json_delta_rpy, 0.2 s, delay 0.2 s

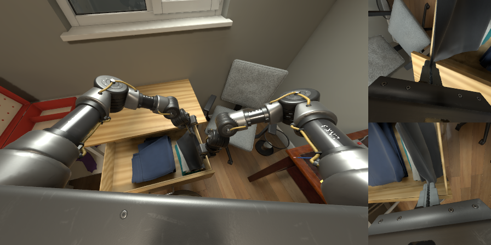R 389 -93 208, 1 19 -98, 29 -94 -18, 4. L 574 -26 234, 39 -34 -86, -13 90 -42, 3. Base. Head 3 54. Camera 123 3 890, 58 3 -81, 5 -100 0

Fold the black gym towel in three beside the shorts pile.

{"right": {"position": {"x": 0.0, "y": -0.4, "z": -0.2}, "grip": 0.00}, "left": {"position": {"x": 0.1, "y": -0.6, "z": -0.3}, "grip": 0.00}}
